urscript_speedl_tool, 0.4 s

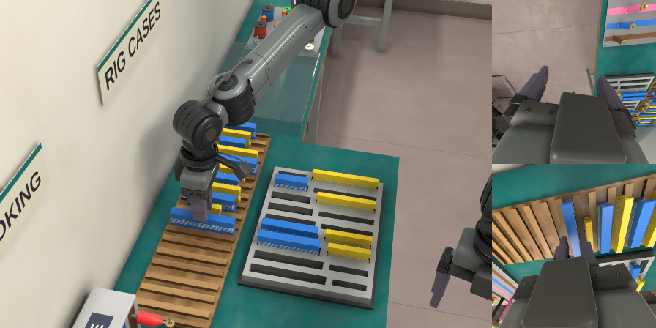R -78 891 908, 0 100 0, 22 0 97, 24. L 320 725 546, 0 100 0, -88 0 48, 94. Base. Camera 953, 1 65 76, 100 -1 0

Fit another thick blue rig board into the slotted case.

speedl(in_tool([0.001, 0.000, 0.046, 0.00, 0.00, 0.00]), a=5) # right
rq_move(190) # right
speedl(in_tool([0.000, 0.000, 0.000, 0.00, 0.00, 0.00]), a=5) # left
rq_move(0) # left
set_base([0.000, 0.000, 0.000])
